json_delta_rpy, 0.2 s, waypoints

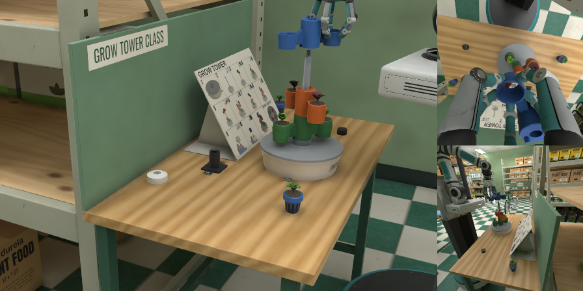R 356 107 400, 0 0 -100, 53 85 0, 45, tips 0 -29 145, 29 -9 145, 18 26 146, -18 25 146, -28 -9 146. Base. Camera -341 1500 655, 58 -73 -37, -78 -62 2

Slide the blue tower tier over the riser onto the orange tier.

{"arm": {"position": {"x": 1.1, "y": -0.8, "z": -10.5}, "rotation": {"roll": 0.1, "pitch": -0.1, "yaw": 0.0}, "grip": 0.19, "thumb": {"thumb_x": 0.0, "thumb_y": 23.4, "thumb_z": -12.8}, "index": {"index_x": -30.1, "index_y": 11.7, "index_z": -18.0}, "middle": {"middle_x": -19.0, "middle_y": -29.0, "middle_z": -20.0}, "ring": {"ring_x": 18.3, "ring_y": -29.9, "ring_z": -21.0}, "little": {"little_x": 31.1, "little_y": 11.9, "little_z": -19.0}}, "base": {"forward": 0.0, "left": -0.1, "turn_left": 0.0}}
